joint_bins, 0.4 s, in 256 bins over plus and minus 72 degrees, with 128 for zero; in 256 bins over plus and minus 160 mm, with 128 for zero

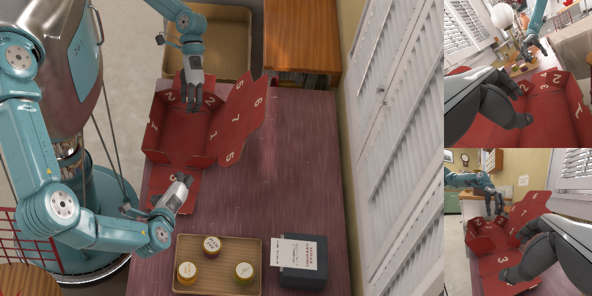R joints 55 60 -99 81 -5 47 92, 363 -219 869, -30 64 -70, 67 67 32, 68, tips 15 6 124, 21 89 125, 4 88 125. L joints 22 34 -42 104 75 -49 -31, 378 51 886, -10 -38 -92, -44 84 -30, 40, tips 15 -20 124, 21 -75 125, 4 -75 126. Torso joints 379. Base. Camera 513 -1057 2224, -1 59 -81, 99 11 6

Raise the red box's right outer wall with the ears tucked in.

124 132 126 138 143 118 150 214 128 124 128 128 132 128 128 133 128 141 124 110 133 96 113 121 106 128 128 128 128 128 128 128 128 128 128 128 128 128
